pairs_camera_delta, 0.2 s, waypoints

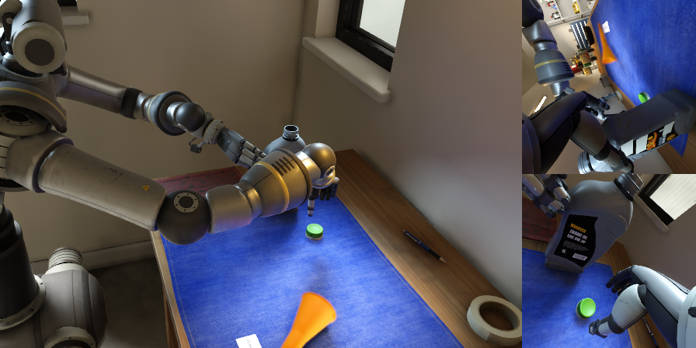R 130 70 1148, -4 84 54, 34 -49 80, 59, tips 13 3 105, 18 75 106, 3 75 106, -11 75 102, -23 75 92. L -8 -35 1205, 85 27 45, -26 -53 81, 81, tips 13 10 103, 18 -86 105, 3 -89 105, -11 -90 102, -24 -87 86. Camera 787, 5 -84 -54

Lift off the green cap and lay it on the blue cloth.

R: position x=-3 y=-9 z=-24 rotation rx=+0.0 ry=-0.8 rz=-0.3 grip=-1 thumb thumb_x=+0 thumb_y=+0 thumb_z=+0 index index_x=+0 index_y=+0 index_z=+0 middle middle_x=+0 middle_y=-1 middle_z=+0 ring ring_x=+0 ring_y=+0 ring_z=+0 little little_x=+0 little_y=+1 little_z=+0 | L: position x=-27 y=-8 z=-14 rotation rx=-0.7 ry=-0.5 rz=+0.1 thumb thumb_x=+0 thumb_y=+1 thumb_z=+0 index index_x=+0 index_y=-3 index_z=-1 middle middle_x=+0 middle_y=+0 middle_z=+0 ring ring_x=+0 ring_y=+0 ring_z=+0 little little_x=+0 little_y=+0 little_z=+0
